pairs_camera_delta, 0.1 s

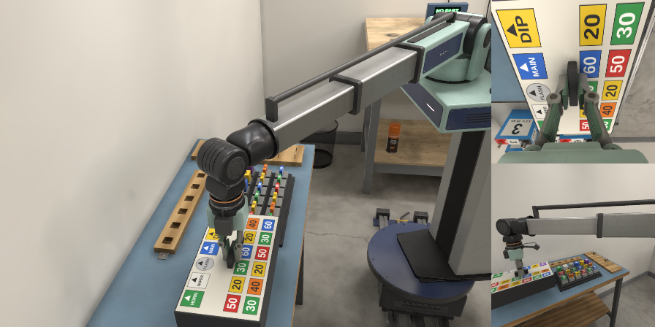R -28 186 870, 6 84 54, 98 5 -19, 11. Base. Camera 1588, -6 -84 -54

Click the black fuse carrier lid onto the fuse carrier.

position x=+9 y=-64 z=+21 rotation rx=+0.0 ry=+0.2 rz=+0.1 grip=-11
